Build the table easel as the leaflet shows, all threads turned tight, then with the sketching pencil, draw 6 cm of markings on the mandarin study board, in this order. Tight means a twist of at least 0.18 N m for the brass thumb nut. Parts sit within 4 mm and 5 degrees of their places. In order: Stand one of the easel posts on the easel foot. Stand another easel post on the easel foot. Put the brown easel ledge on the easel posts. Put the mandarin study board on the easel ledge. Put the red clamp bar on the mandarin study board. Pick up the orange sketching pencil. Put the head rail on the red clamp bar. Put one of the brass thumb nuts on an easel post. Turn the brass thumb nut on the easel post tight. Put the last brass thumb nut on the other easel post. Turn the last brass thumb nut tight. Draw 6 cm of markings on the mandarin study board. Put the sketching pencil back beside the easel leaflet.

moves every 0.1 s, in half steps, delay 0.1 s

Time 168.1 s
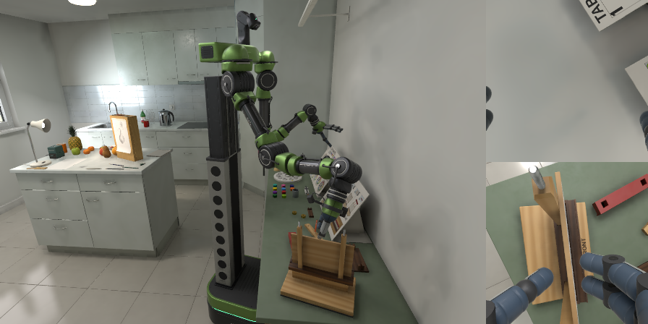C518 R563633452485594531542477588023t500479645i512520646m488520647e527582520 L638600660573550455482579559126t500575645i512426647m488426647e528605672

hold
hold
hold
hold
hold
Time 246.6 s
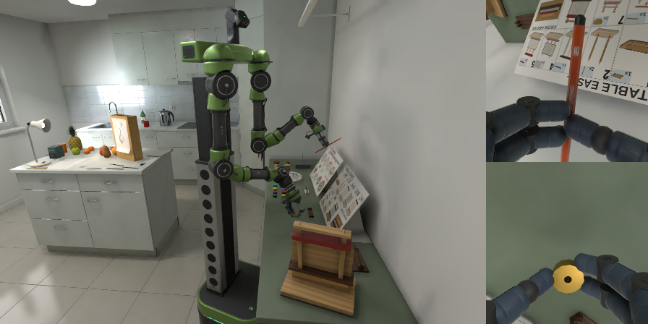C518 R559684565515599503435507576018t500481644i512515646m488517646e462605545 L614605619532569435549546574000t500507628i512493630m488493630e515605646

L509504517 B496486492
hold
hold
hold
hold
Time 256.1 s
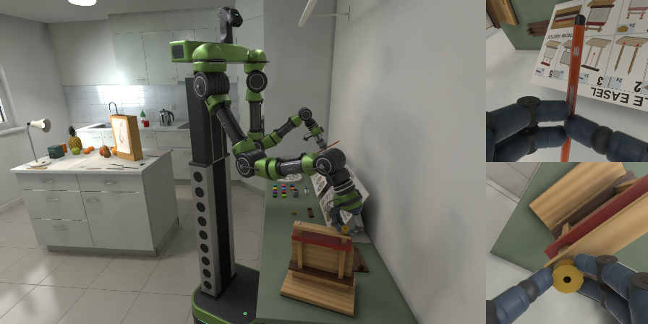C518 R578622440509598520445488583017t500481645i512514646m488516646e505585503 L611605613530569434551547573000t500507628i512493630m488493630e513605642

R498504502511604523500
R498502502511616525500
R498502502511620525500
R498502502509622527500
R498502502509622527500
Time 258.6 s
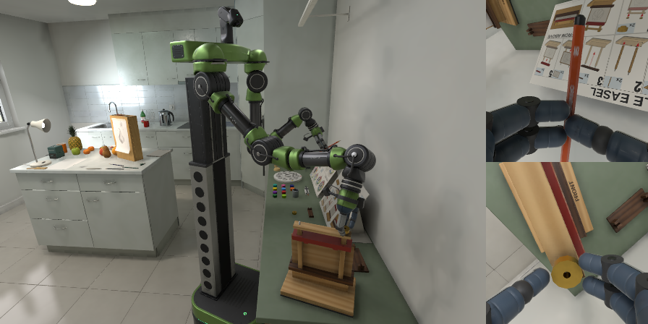C518 R578621439509597521547477585027t500476645i512519646m488521646e515575500 L611605613530569434550547573000t500507628i512493630m488493630e513605642

R498498500486360471500t500500501
R498500500486360469500t500499500i500504500
R500502500486366469500m500501500
R500502500489404477500t500499500
R498500500493448486500
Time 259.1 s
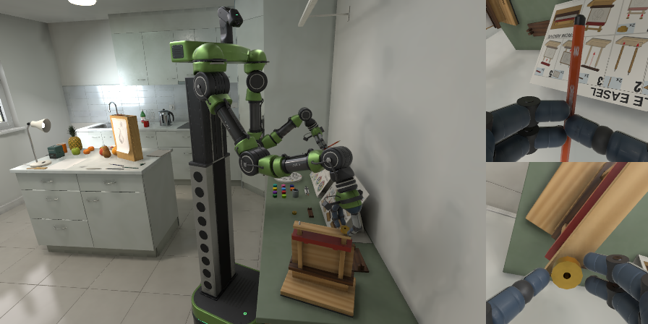C518 R578621440508597521458484589030t500476645i512523646m488523646e506584503 L611605613530569434550547573000t500507628i512493630m488493630e513605642

hold
hold
hold
hold
R498498502
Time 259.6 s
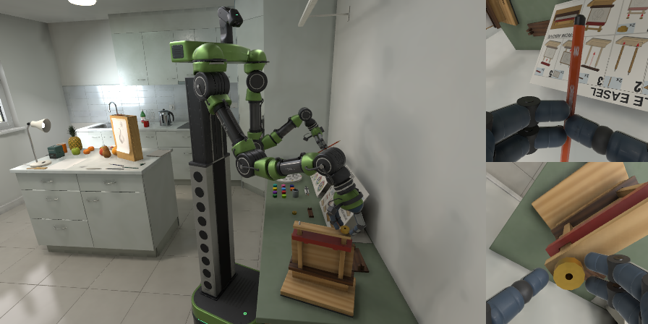C518 R578622439509598520438490578031t500475645i512524646m488523646e504585503 L611605613530569434550547573000t500507628i512493630m488493630e513605642

hold
hold
hold
R498500502500502500500t500503500i500497500m500498500
R498502504502504502500t500505500i500496500m500496500
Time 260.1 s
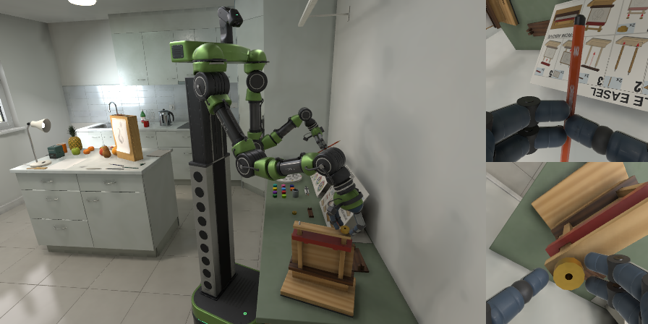C518 R578622439509598520438490578031t500475645i512524646m488523646e504585503 L611605613530569434550547573000t500507628i512493630m488493630e513605642

R498502504502508502500t500505500i500496500
R498500504502514504500t500505500i500496500m500496500
R498498502502522504500t500504500i500496500m500496500
R498498504504538508500t500505498i500497499m500497499
R498500504507570514500t500516493i500489496m500489496
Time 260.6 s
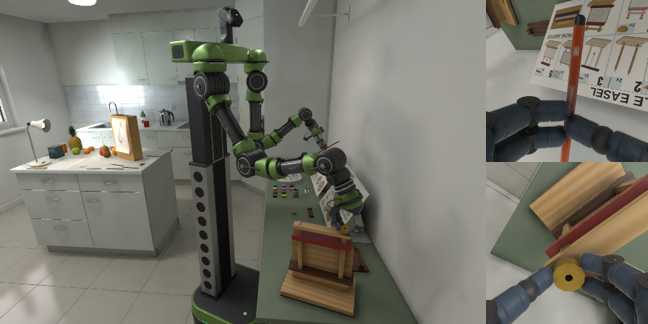C518 R578622440509598520444488582021t500480646i512519646m488519646e504585503 L611605613530569434550547573000t500507628i512493630m488493630e513605642

R498500504509602523500t500525487i500482492m500481492
R498498502511626527500
R498496500510638531500t500523488i500481492m500480492
R498496500510642531500t500524488i500480492m500479492
R498496500510642533500t500525487i500479491m500478491
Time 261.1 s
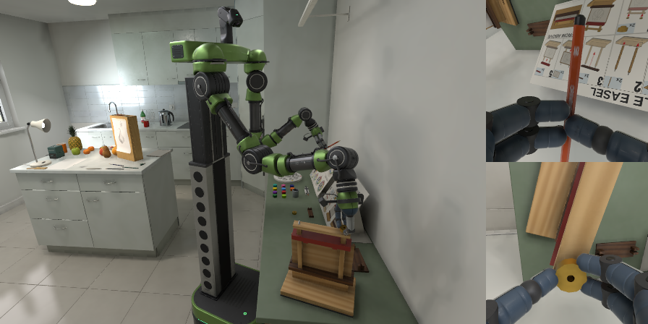C518 R578622440509597522521477595016t500484643i512517645m488518645e514577501 L611605613530569434550547573000t500507628i512493630m488493630e513605642

R498496502510642533500
R496494502510634531500
R494494502507596522500
R492494502503552514500
R494494502
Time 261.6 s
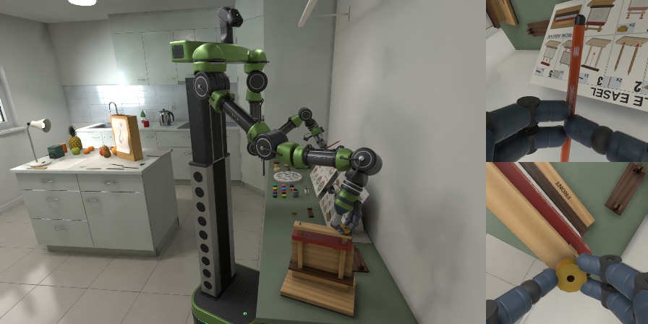C518 R578622440509597521588482544015t500484643i512517645m488517645e523563493 L611605613530569434550547573000t500507628i512493630m488493630e513605642

hold
hold
R496496502500500500500
hold
R498496502500498500500t500515493i500487495m500487495
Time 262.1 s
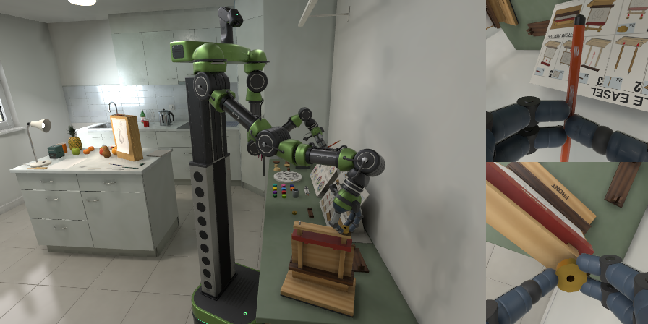C518 R578622440509597521592484536015t500484643i512517645m488517645e524560492 L611605613530569434550547573000t500507628i512493630m488493630e512605642

R498496502500490498500t500503499i500498499m500498499
R498494502498482496500t500499500i500501500m500501500
R496492502496472494500t500498500i500503500m500502500
R496492502495454490500t500497500i500503500m500503500
R498492500493420484500
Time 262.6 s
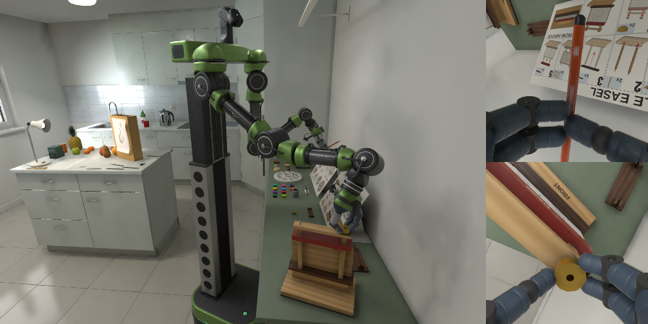C518 R578622440509597521588483544020t500482644i512519646m488519646e523562493 L611605613530569434550547573000t500507628i512493630m488493630e512605642

R498496502489388477500
R498498502487368473500
R498498502486362471500
R498498500486360469500
R498500500486360469500
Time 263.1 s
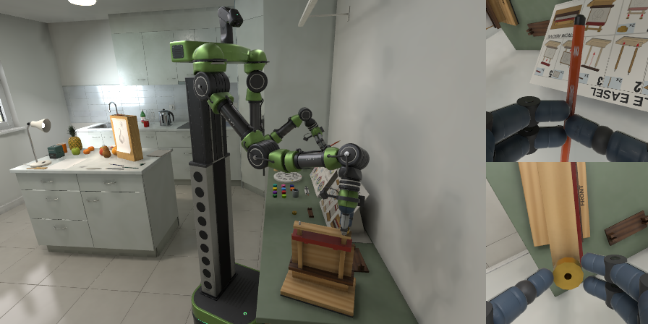C518 R578621440508597521532477592024t500479644i512521645m488521646e514576500 L611605613530569434550547573000t500507628i512493630m488493630e513605642

R498500502486360469500
R498500500486376471500t500501499
R500500500489418479500
hold
R498500502498486496500
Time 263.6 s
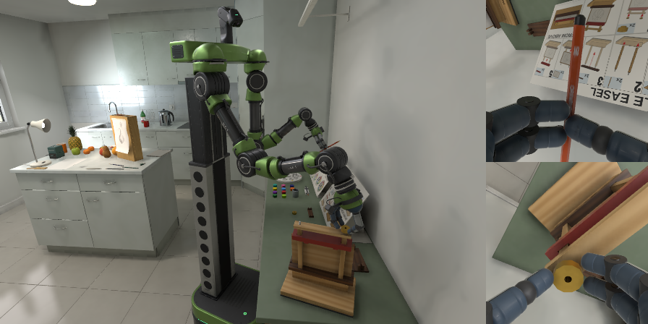C518 R578621439509598520440489580024t500480643i512521645m488522646e504585503 L611605613530569434550547573000t500507628i512493630m488493630e513605642

hold
hold
R498498502
hold
Rt500500501
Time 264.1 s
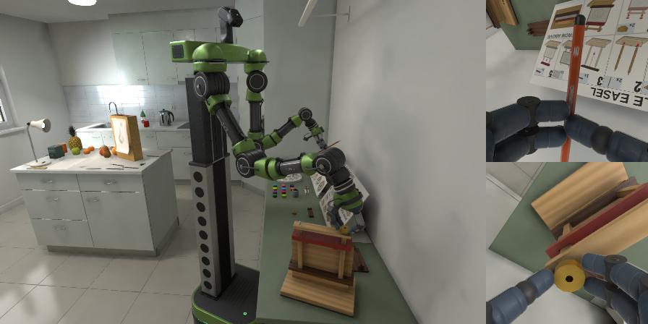C518 R578622439509598520438490578024t500480643i512521645m488522646e504585503 L611605613530569434550547573000t500507628i512493630m488493630e513605642

hold
hold
R500500504500502500500t500501502i500497501m500497501
R502500506502506502500t500502501
R502500508502510502500m500497501
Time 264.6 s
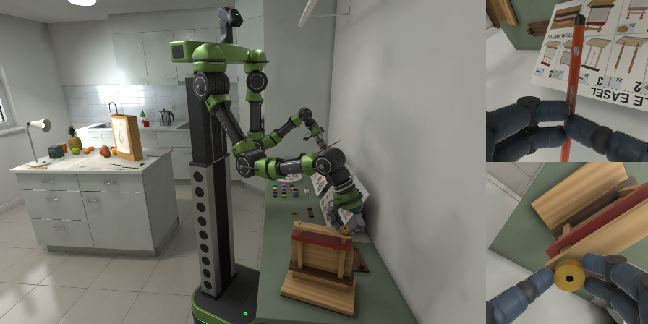C518 R578622439509598520438490578024t500480644i512521646m488521646e504585503 L611605613530569434550547573000t500507628i512493630m488493630e513605642

R500500506502514502500t500499500i500501500m500501500
R498500504502522504500t500511496i500493497m500492497
R496500504504536508500t500519491i500486494m500485494
R496500504507570514500t500514495i500490497m500489497
R496498502509602523500t500514495i500490497m500487496
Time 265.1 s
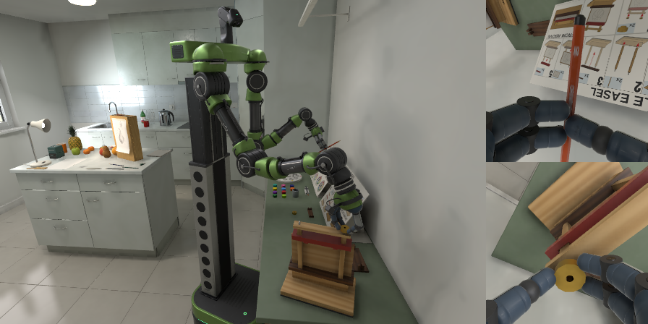C518 R578622440509597521449487585018t500483644i512517645m488519646e505585504 L611605613530569434550547573000t500507628i512493630m488493630e513605642

R498498502511626527500t500516494i500488496m500484495
R498498500510638531500t500519491i500485494m500482493
R500498500510642531500t500521489i500484493m500480492
R498496500510642533500t500523489i500482493m500479492
R498496502512642533500t500523488i500482492m500478491
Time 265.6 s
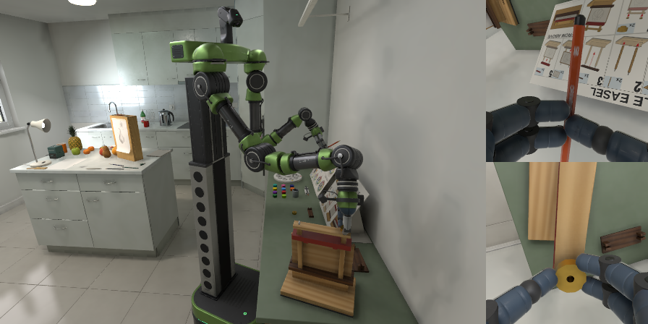C518 R578622440510597521541476588016t500484643i512516645m488519646e516574499 L611605613530569434550547573000t500507628i512493630m488493630e513605642

R496496502510634531500i500481492
R494496502507596524500
R492496502503552514500
hold
hold
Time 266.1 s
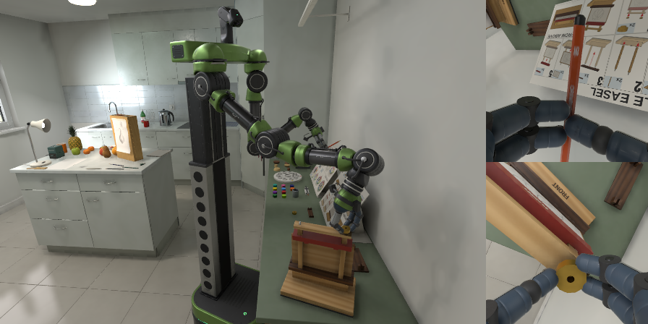C518 R578622440509598520591484537016t500484643i512516645m488519646e524561493 L611605613530569434550547573000t500507628i512493630m488493630e512605642

hold
hold
R498496502
hold
Rt500521490i500483493m500479491
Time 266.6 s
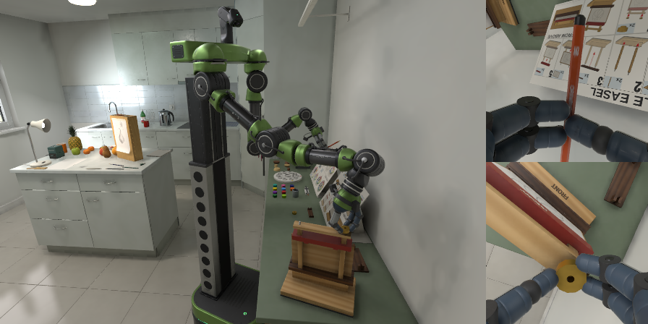C518 R578622440509597520592484536016t500484643i512516645m488519646e524561492 L611605613530569434550547573000t500507628i512493630m488493630e512605642

R498496502500496500500t500510496i500492497m500490497
R498494502500488498500t500499500i500501500m500501500
R498492502498478496500t500498500i500502500m500502500
R498492502496468494500t500498500i500503500m500503500
R498492502495440488500t500498500i500503500m500503500
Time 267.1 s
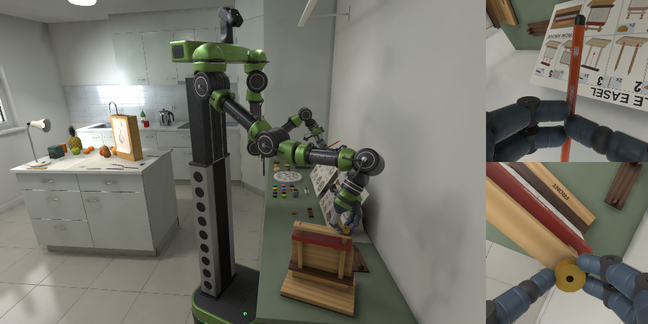C518 R578622440509597521590483541020t500482644i512518645m488520646e523562493 L611605613530569434550547573000t500507628i512493630m488493630e512605642

R500494502491406479500i500502500
R498498502489378473500m500501500
R498498502488366471500t500500499
R496498502486360471500
R498498502484360469500
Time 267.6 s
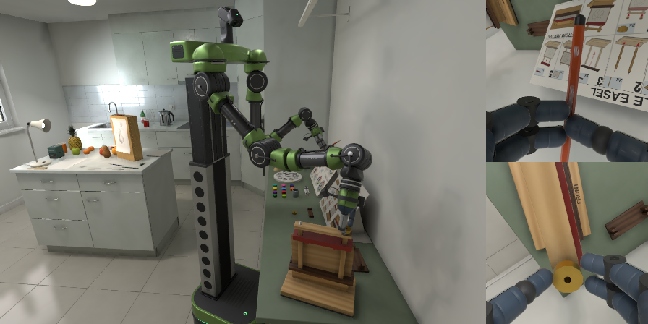C518 R578621440509597522534477591025t500479644i512520645m488523646e514577501 L611605613530569434550547573000t500507628i512493630m488493630e513605642

R498500502486360469500
R498502502486362469500
R498502500487392475500t500501500
R498500500491436483500
hold
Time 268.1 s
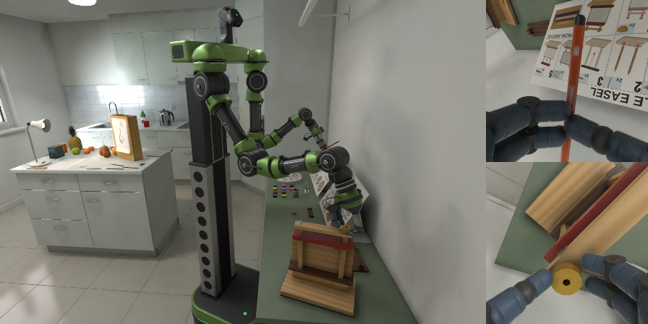C518 R578622440508598521448486584025t500479643i512520645m488523646e505584503 L611605613530569434550547573000t500507628i512493630m488493630e513605642

Rt500501500
hold
Rt500501500
hold
hold
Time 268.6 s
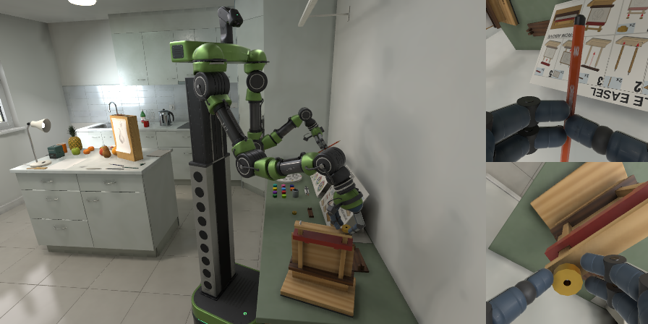C518 R578622440509598520438490578025t500479644i512520645m488523646e504585503 L611605613530569434550547573000t500507628i512493630m488493630e513605642

hold
R498498504t500501500
hold
Rt500501500
hold
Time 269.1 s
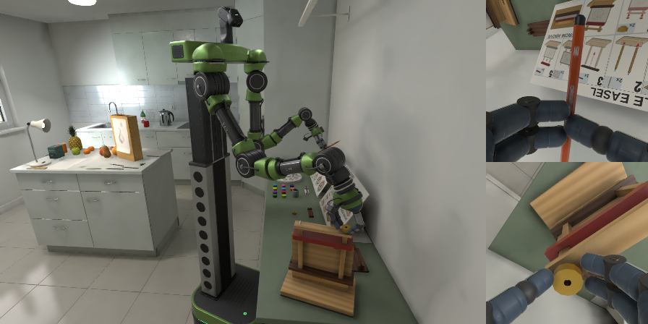C518 R578622440509598520438490578025t500480644i512520645m488523646e504585503 L611605613530569434550547573000t500507628i512493630m488493630e513605642

hold
hold
hold
hold
R504500504t500497501i500500501m500498500
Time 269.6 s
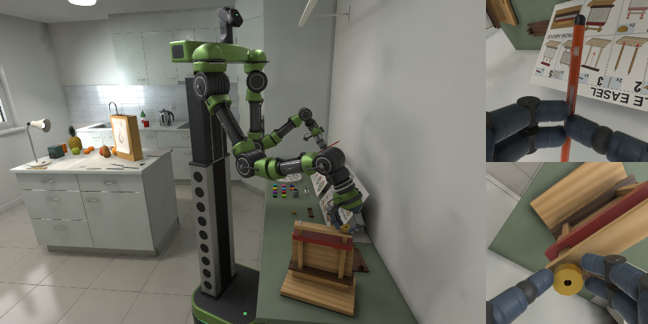C518 R578622440509598520438490578024t500480644i512520645m488523646e504585503 L611605613530569434550547573000t500507628i512493630m488493630e513605642

R508500508502504502500i500498501m500496500
R508500508502508502500t500496501i500497501
R504498506502514502500t500498501i500496500m500496500
R498498504502522504500i500501500m500501500
R496498504502536508500t500508498i500495498m500495498
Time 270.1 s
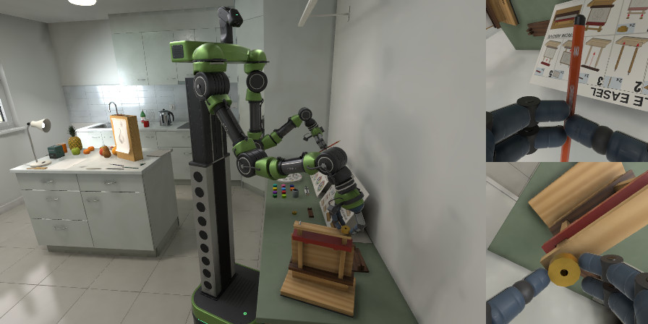C518 R580622441509597520443488581025t500476645i512518646m488519646e505585504 L611605613530569434550547573000t500507628i512493630m488493630e513605642

R496500502505570514500t500519493i500487495m500487495
R496500502509602523500t500528487i500479491m500479492
R498498502511626527500t500523490i500480492m500484494
R498496500510638529500t500522489i500475489m500489496
R498496500510642531500t500523489i500473488m500492497
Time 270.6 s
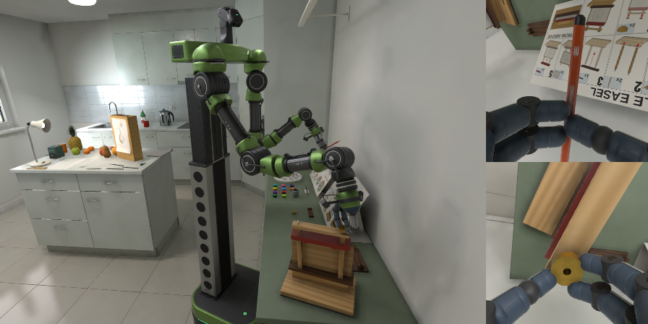C518 R579622441509597521501478598012t500483643i512518646m488506642e512580503 L611605613530569434550547573000t500507628i512493630m488493630e513605642

R498496502510642531500t500524488i500472487m500491496
R496494502512642531500i500472488m500492497
R496494502510634531500
R494494502507596522500t500521491i500474489m500495498
R496494502503552514500t500515494i500478491m500499500
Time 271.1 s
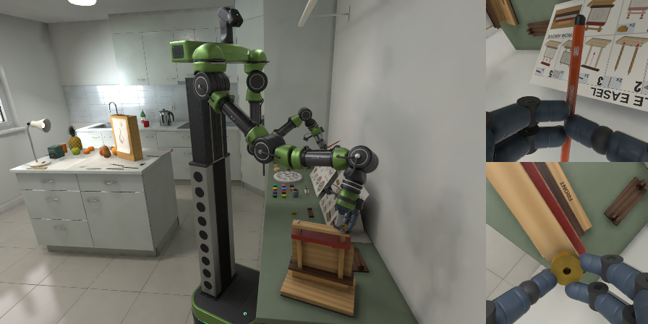C518 R579622441510597521580480556011t500483643i512518646m488505642e522566496 L611605613530569434551547573000t500507628i512493630m488493630e512605642

Rt500514495i500479492m500501500
Rt500513496i500480493m500502501
Ri500481493
Rt500512496
Ri500482493
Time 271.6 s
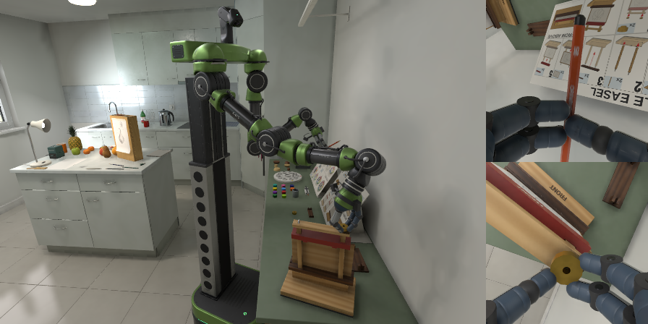C518 R579622441508597521592484536013t500483644i512518646m488506643e525560493 L611605613530569434550547573000t500507628i512493630m488493630e512605642

R498496504t500507497i500488496m500501500
R498496504500498500500t500502499i500497499m500501500
R498494504500496498500t500499500i500501500
R498492504500494498500t500498500i500503500m500502500
R498490504498492498500t500497500i500504500m500504500
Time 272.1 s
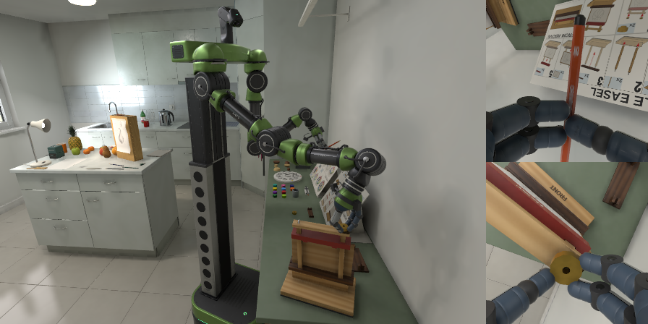C518 R579622441508597521592484537015t500481644i512519647m488507643e525560493 L611605613530569434550547573000t500507628i512493630m488493630e512605642

R498492502498490498500t500495500i500505500m500508501
R496494502498486498500t500490501i500507500m500517503
R496498502498478496500t500489501m500516503
R498498502496462492500t500493501
R500500502493426484500t500498500m500506501
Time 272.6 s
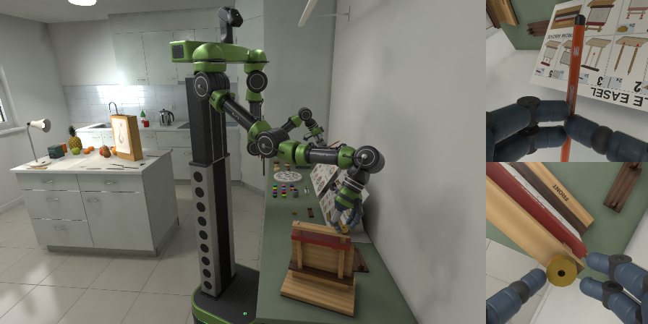C518 R579621441508597521588483545035t500471645i512526647m488521645e524562494 L611605613530569434550547573000t500507628i512493630m488493630e512605642

R498500502489394477500t500502500m500503501
R498498502487372473500
R496498502486362471500t500502500
R496498502486360469500m500501500
R496500500486360469500
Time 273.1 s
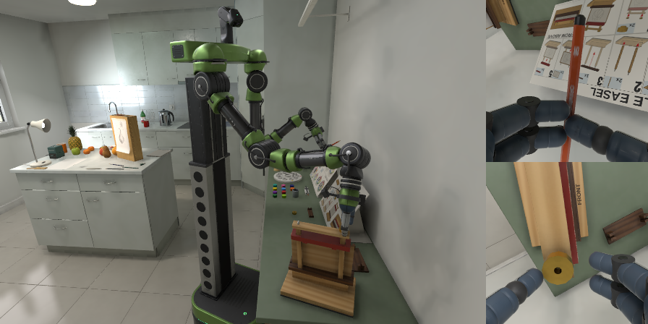C518 R579621441508597521534477591040t500470645i512528647m488527647e515576501 L611605613530569434550547573000t500507628i512493630m488493630e513605642

R498500500486360469500
R500502500486372471500
R500500500489414479500
R498500500495456488500
hold
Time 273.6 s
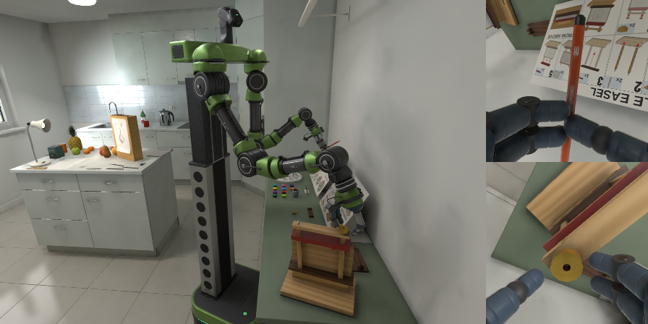C518 R579621441508598520444488582040t500471645i512528647m488528647e505585504 L611605613530569434550547573000t500507628i512493630m488493630e513605642

hold
R498498502
hold
hold
hold
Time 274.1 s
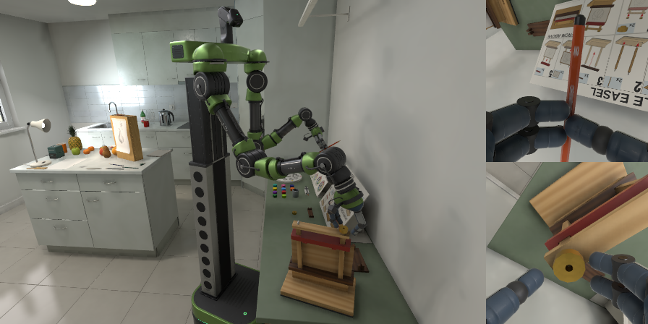C518 R579621441509598520438490578040t500471645i512528647m488528647e504585504 L611605613530569434550547573000t500507628i512493630m488493630e513605642

hold
R492500500t500505500i500495500m500495500
R486504495500502502500t500512500i500488500m500488500
R486504495500504502500t500503500i500498500m500498500
R490502497t500512496i500490497m500490497
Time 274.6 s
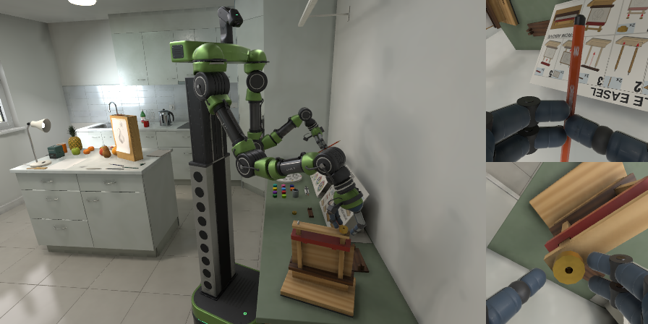C518 R578622440509598520439489578027t500477646i512522647m488522647e504585504 L611605613530569434550547573000t500507628i512493630m488493630e513605642

R494498500500506500500t500504500i500495500m500495500
R496498502500506500500t500512496i500490497m500490497
R498498502500508502500t500520492i500483494m500485495
R498498502502512502500t500528485i500477490m500479491
R500498502502520504500t500526487i500479491m500481492
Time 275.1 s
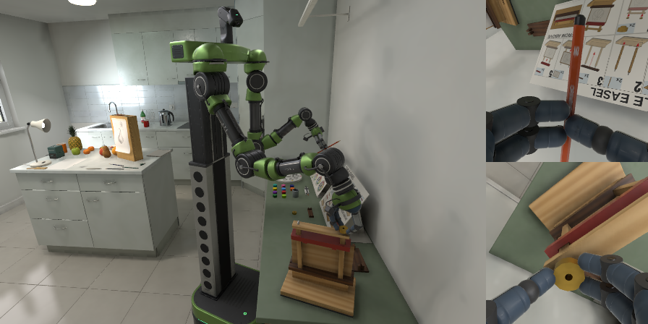C518 R577622440509598520442489580018t500482644i512518646m488517646e503586504 L611605613530569434550547573000t500507628i512493630m488493630e513605642

R502498502504532506500t500526487i500478491m500480492
R500498502505566514500
R500498502509600523500t500525488
R500496502511626527500
R500496502510638529500
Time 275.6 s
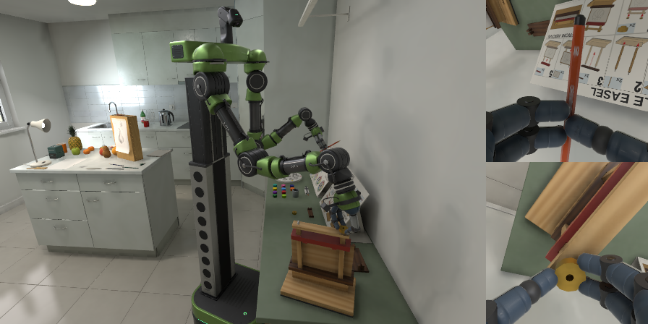C518 R577622440508597521481480596016t500483643i512517646m488516645e509582503 L611605613531569434550547573000t500507628i512493630m488493630e513605642

R500496502510642531500
R498496500510642533500
R496496502512642533500
R496496502510634531500
R494496502507596522500t500524488m500481492
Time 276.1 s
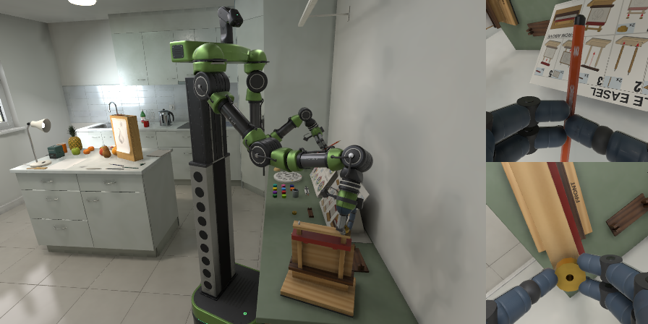C518 R578622440510597521567478571016t500483643i512517646m488516645e519571497 L611605613530569434550547573000t500507628i512493630m488493630e513605642

R494496502503552514500
hold
hold
hold
hold
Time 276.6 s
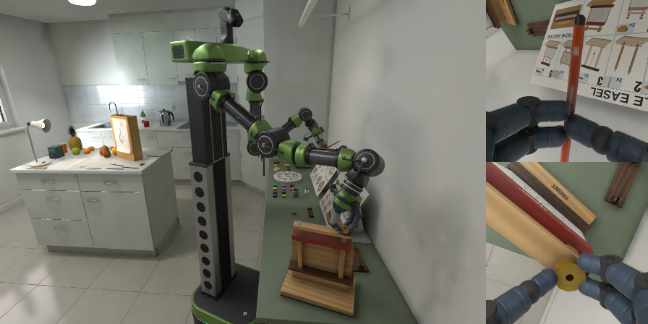C518 R578622440509597521592484536016t500483643i512517646m488516645e524561492 L611605613530569434550547573000t500507628i512493630m488493630e512605642

hold
hold
R498494502
hold
hold
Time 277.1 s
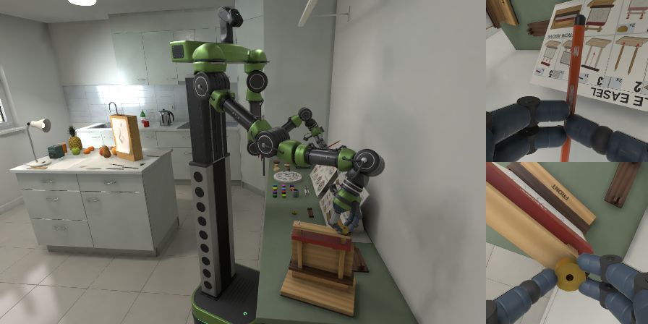C518 R578622440509597521592484536016t500483643i512517646m488516645e524561492 L611605613530569434550547573000t500507628i512493630m488493630e512605642

hold
R496494502500494498500t500517493i500485494m500486495
R496494500498486498500t500505499i500495499m500496499
R496494500498474496500t500499500i500501500m500501500
R496494500496460492500t500498500i500502500m500502500
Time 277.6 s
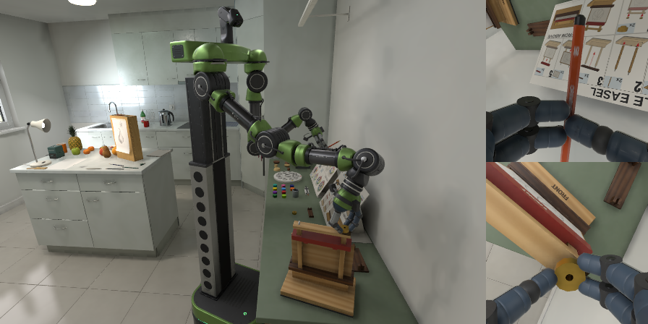C518 R578622440509597521591483539017t500483644i512518646m488516646e523562493 L611605613530569434550547573000t500507628i512493630m488493630e512605642

R498494500493430484500t500497499i500503500m500503500
R498494502489398477500m500503500
R498496502487374473500i500502500
R498498502486362471500
R496498502486360471500
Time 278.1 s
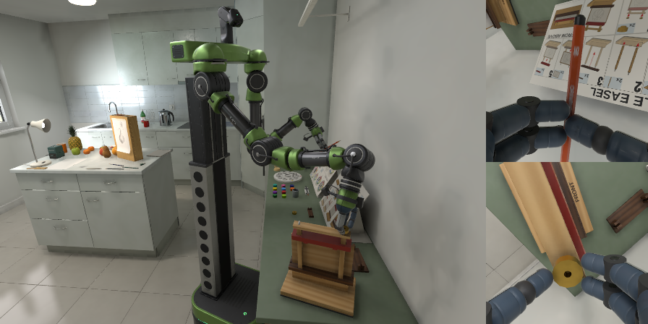C518 R578621440509597521547477585025t500479644i512521646m488520646e515576500 L611605613530569434550547573000t500507628i512493630m488493630e513605642

R496500502486360471500
R498500502486360469500
R498502500486368469500
R500500500489404477500
R498500500493448486500
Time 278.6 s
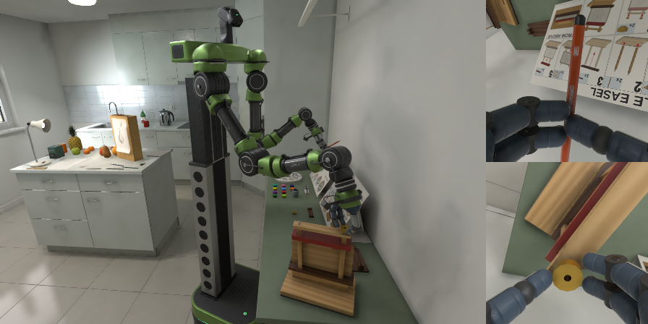C518 R578621440508597521450486586025t500478644i512522646m488521646e505585503 L611605613530569434550547573000t500507628i512493630m488493630e513605642

hold
Rt500500501i500501500m500502500
Rt500498501
Ri500502500m500503500
Rt500497501
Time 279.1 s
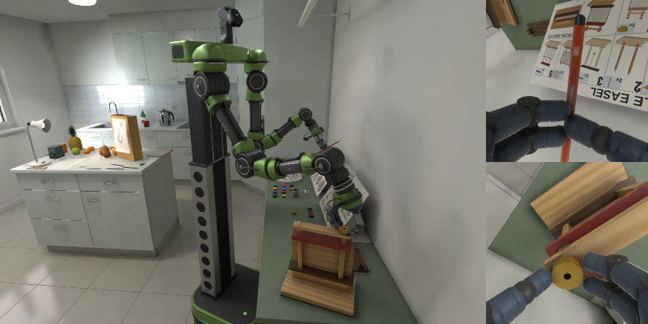C518 R578622440509598520438490578027t500478644i512522646m488522646e503585503 L611605613530569434550547573000t500507628i512493630m488493630e513605642

Rm500502501
hold
Rt500503500i500496500m500497500
R500502502500502502500t500504500m500495500
R500504502500504502500i500496500m500495500
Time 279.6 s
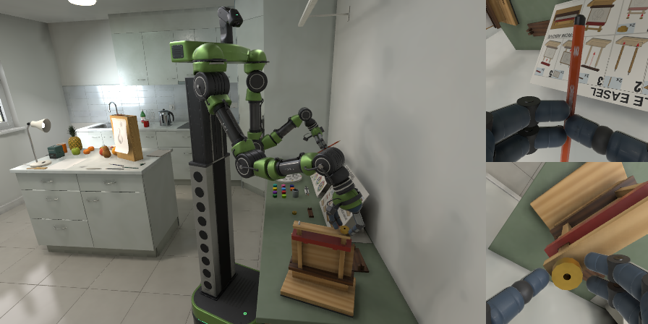C518 R578622440509598520438490578031t500476645i512523646m488524647e503585503 L611605613530569434550547573000t500507628i512493630m488493630e513605642

R500502502502508502500t500504500i500496500m500495500
R500500502502514502500t500504500i500496500m500496500
R500500502502522504500t500507498i500494499m500494498
R500500502504536508500t500517492i500487495m500486494
R498500502507570514500t500522489i500483493m500482492
